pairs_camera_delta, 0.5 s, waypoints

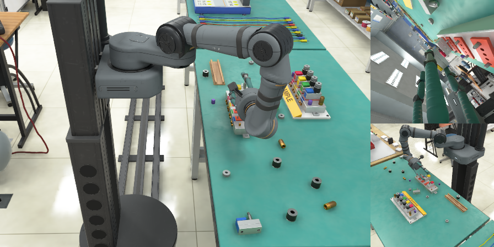R 203 -133 1307, -4 -46 89, -3 89 45, 67. Base. Camera 759, 3 -81 -58

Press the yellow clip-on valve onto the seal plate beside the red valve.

position x=-1 y=+21 z=+16 rotation rx=-0.7 ry=+0.1 rz=+0.0 grip=-5 | base forward=+0 left=+0 turn_left=+0.0
